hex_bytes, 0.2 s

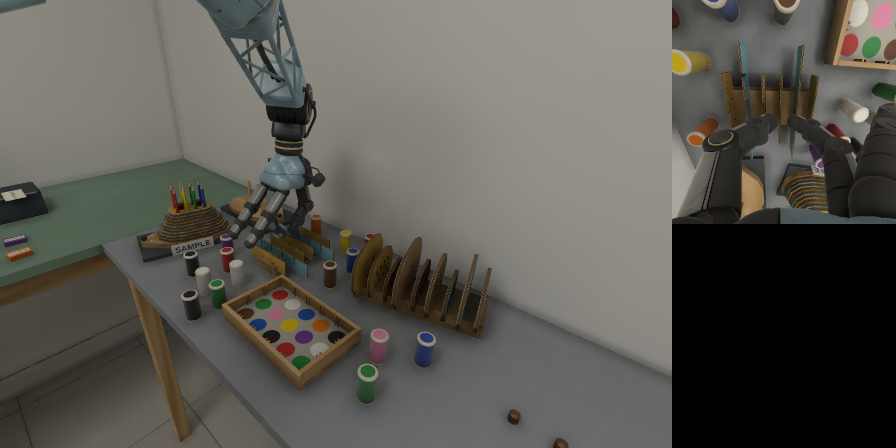R -107 385 731, -6 100 -7, -69 -9 -72, 11, tips 0 -20 176, 30 121 160, 0 14 178, -30 121 160. Base. Camera 477, 1 45 89, 100 -2 0

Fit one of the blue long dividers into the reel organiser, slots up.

800800800800800800F728008257FE8007F480B8007B07E78007F480B847800800
